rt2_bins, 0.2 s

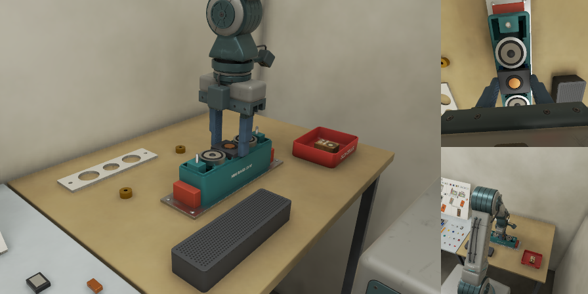R 480 75 876, 0 -1 -100, -100 -9 0, 52. Camera 70 514 1138, 64 -65 -41, -70 -71 2

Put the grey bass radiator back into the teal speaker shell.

0 128 128 129 128 128 128 154
